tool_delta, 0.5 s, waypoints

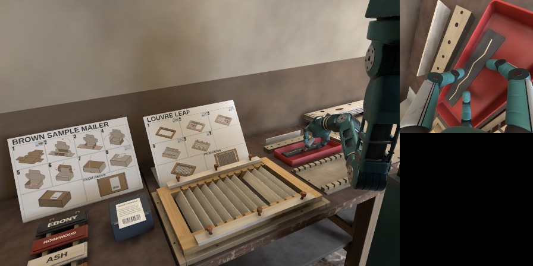R 473 524 1044, -19 85 50, 32 53 -78, 62, tips 0 -14 153, 45 26 153, -45 26 152. Base. Camera 1369, -3 38 92, 100 8 0

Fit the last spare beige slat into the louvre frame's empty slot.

R502458469491499499501t500500500i501500500m500500500 B500500500
